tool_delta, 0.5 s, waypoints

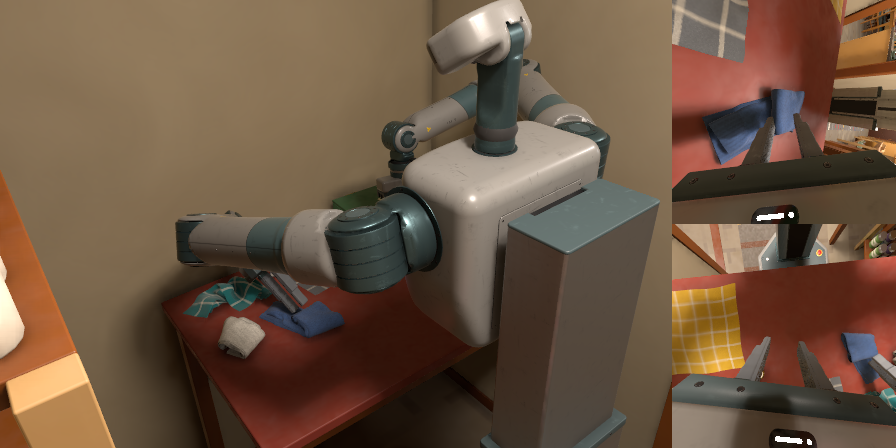R 127 789 1263, 6 98 -17, -95 0 -33, 50. L -166 924 1198, 61 69 -37, 60 -72 -36, 36. Base. Camera 980, -4 50 86, 100 7 0

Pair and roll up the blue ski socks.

R501500499 L500532469535500500515 B500499500
